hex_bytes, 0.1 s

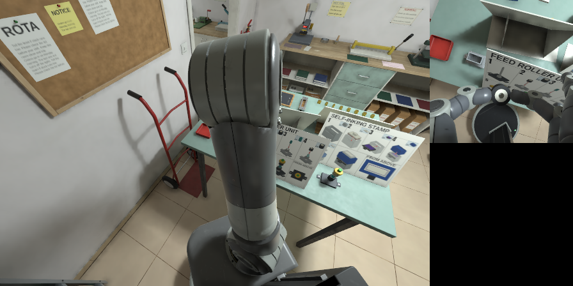R 201 525 620, 13 93 34, 98 -7 -20, 28, tips 0 -27 158, 30 107 171, 0 24 160, -30 107 171. Base. Head -20 50. Camera 865, 0 77 64, 100 0 0

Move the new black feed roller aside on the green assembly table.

800800800800800800E938008008008008008008008008008008008008697FE76A800800
